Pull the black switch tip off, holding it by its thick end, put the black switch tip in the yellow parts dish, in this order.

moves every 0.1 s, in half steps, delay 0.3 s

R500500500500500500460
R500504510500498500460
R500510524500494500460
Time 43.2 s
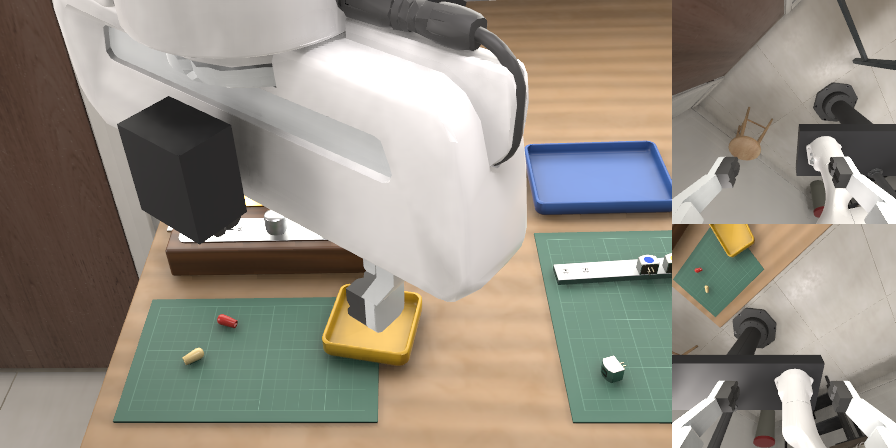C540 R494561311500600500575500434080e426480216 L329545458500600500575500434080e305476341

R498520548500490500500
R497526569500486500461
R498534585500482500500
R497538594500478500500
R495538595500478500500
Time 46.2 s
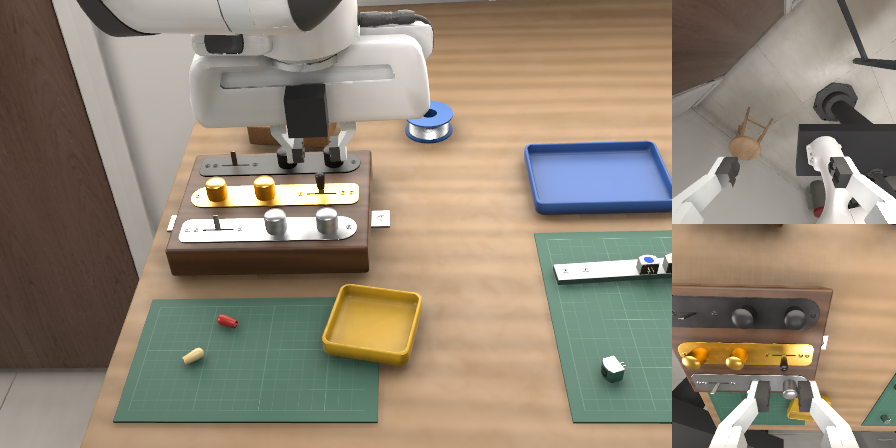C540 R491608397500600500600500496024e468504293 L329545458500600500575500434080e305476341

R498518499
hold
hold
hold
R500500500500500500476
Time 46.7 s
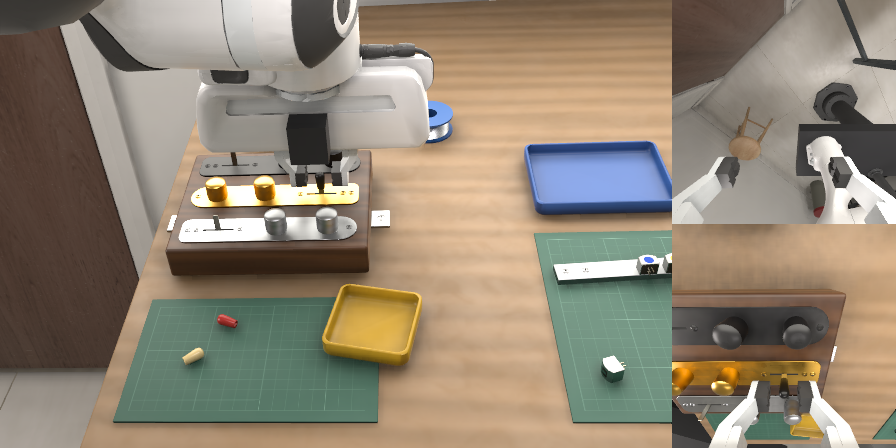C540 R491614397500600500600500494024e469506294 L329545458500600500575500434080e305476341

hold
hold
hold
hold
hold
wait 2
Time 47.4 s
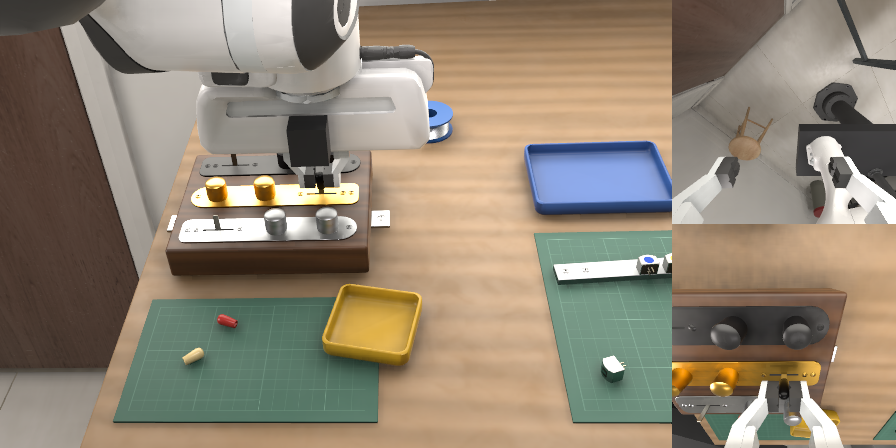C540 R491614397500600500600500494008e469506294 L329545458500600500575500434080e305476341

R500494500
R500490500
R500480500
R500470500
R500462500
R500464500
R500482500
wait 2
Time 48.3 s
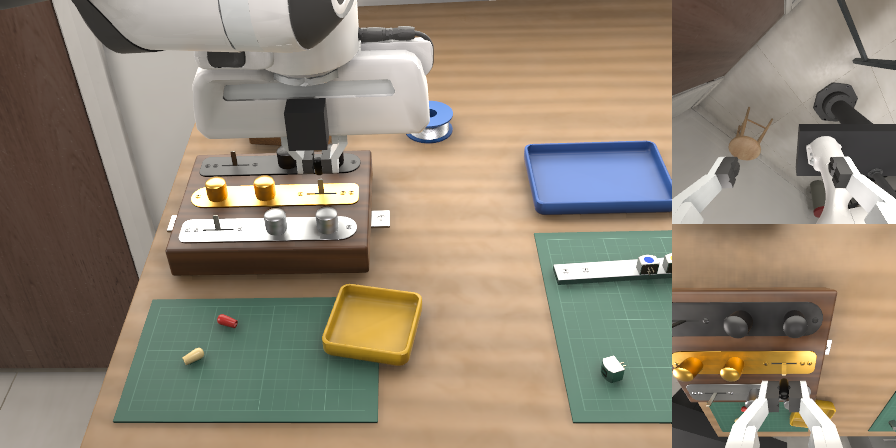C540 R491608397500600500600500494008e468503292 L329545458500600500575500434080e305476341

R506498485
R512494467
R520490445
R523492428
R529494412
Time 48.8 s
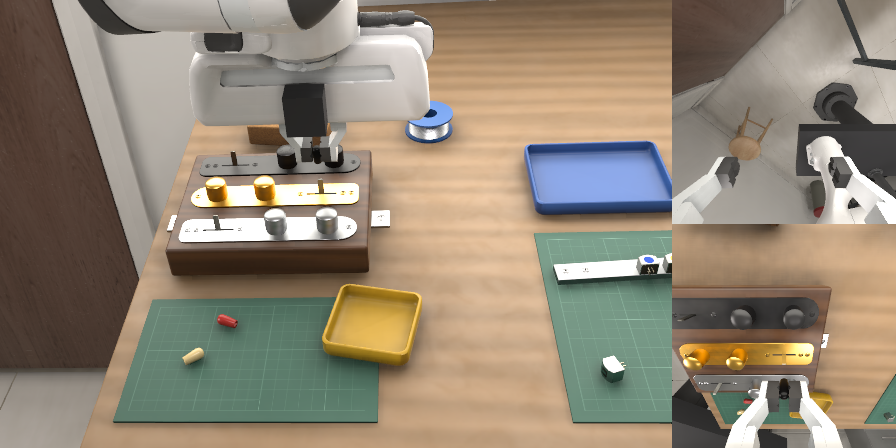C540 R492606395500600500600500494008e468501290 L329545458500600500575500434080e305476341

R529500405
R529512408
R526526415
R521538434
R514542453
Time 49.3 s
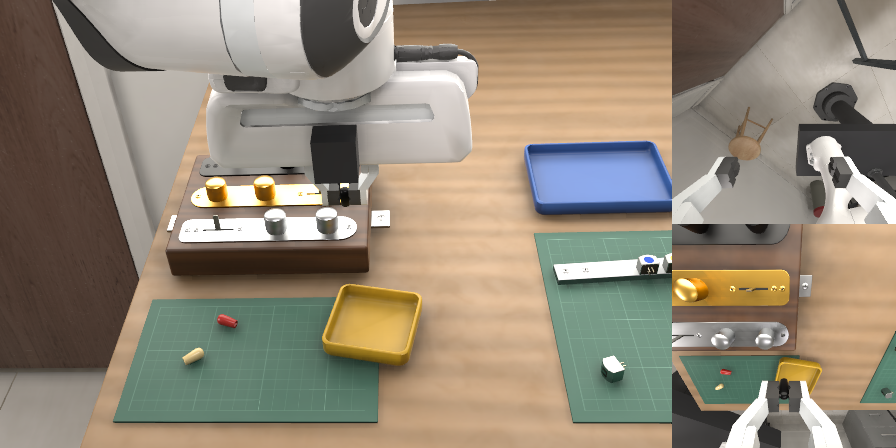C540 R499605373500600501600500494008e467490276 L329545458500600500575500434080e305476341

R510536473
R504528484
R502514494500498500500
hold
hold
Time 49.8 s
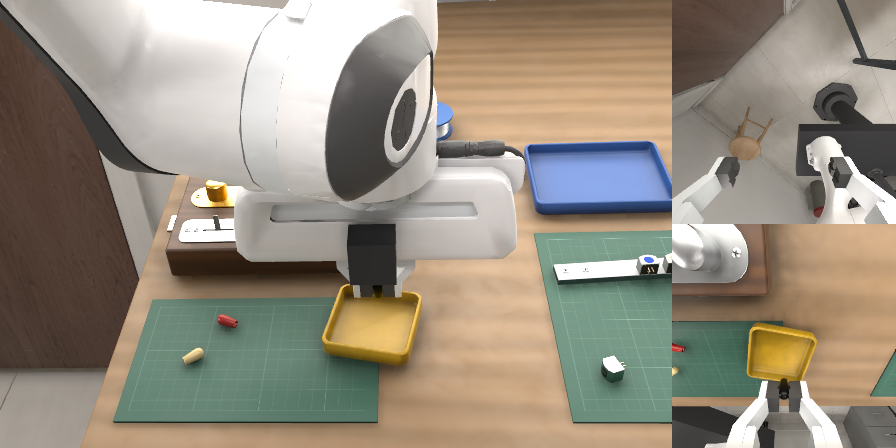C540 R504614359500600500600500494008e469490275 L329545458500600500575500434080e305476341

hold
R497504508
R493510517
R492518519
R495522514
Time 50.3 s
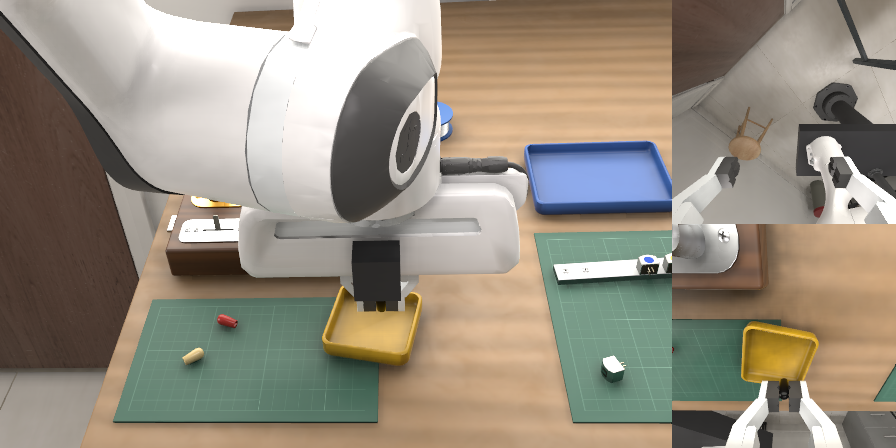C540 R504616359500600500600500495008e469490275 L329545458500600500575500434080e305476341

R498524506
R499522502501502498500
R500516500
R500510500500500500500
hold
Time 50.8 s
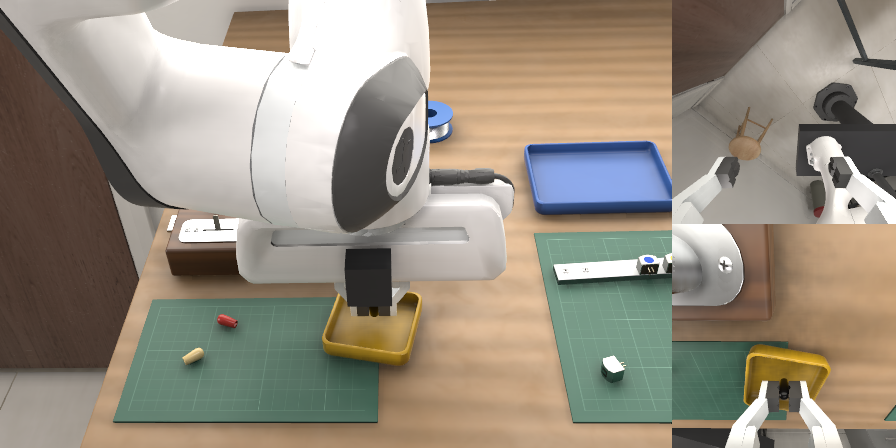C540 R502621362500600500600500494008e471494280 L329545458500600500575500434080e305476341

R500502500
hold
hold
R500502500500500500510
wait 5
R500490500
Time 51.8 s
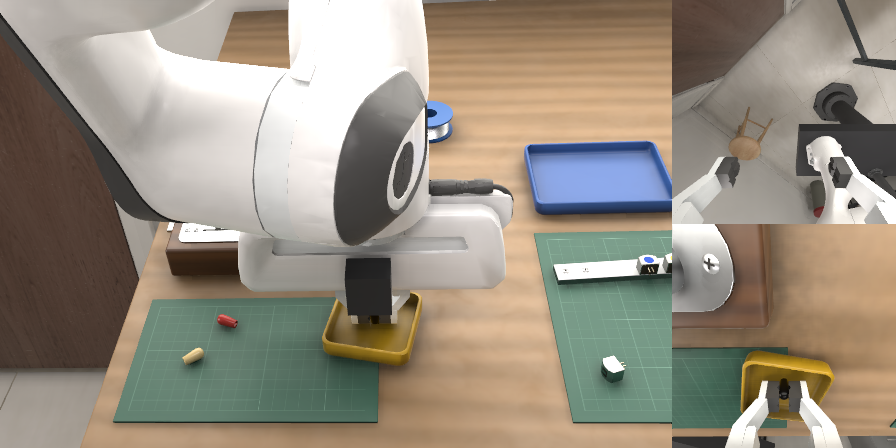C540 R502623362500600500600500494018e471494280 L329545458500600500575500434080e305476341

R500476500
R500452497500500500540
R496430492500500500540
R493420483500500500540
R487422473500500500540
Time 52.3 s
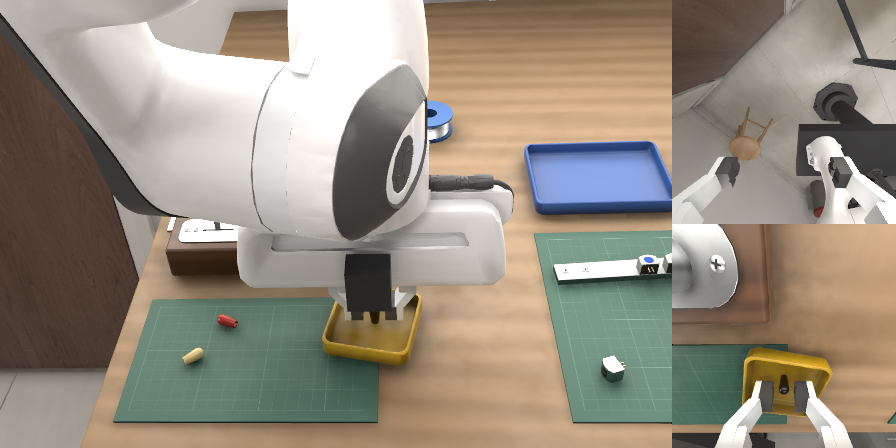C540 R502619362500600500600500494018e469492277 L329545458500600500575500434080e305476341

R487436473497500500540
R489454477497500500524
R493476485
hold
hold
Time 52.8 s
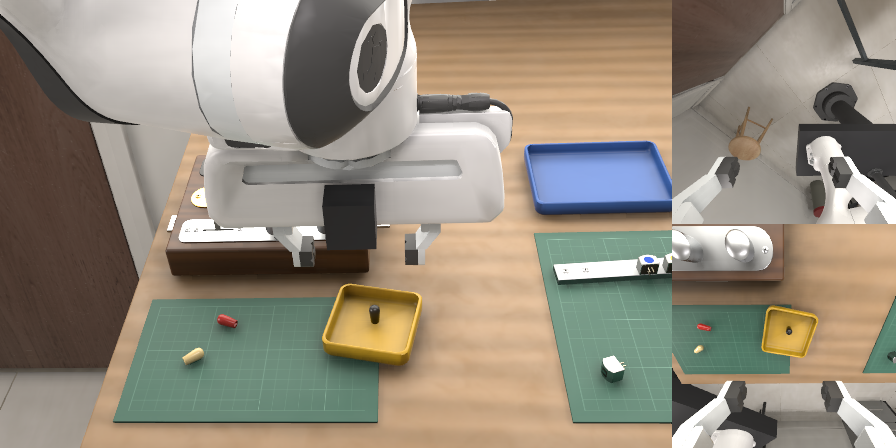C540 R500600356500600500600500494080e461483265 L329545458500600500575500434080e305476341

hold
hold
R500500500
hold
hold
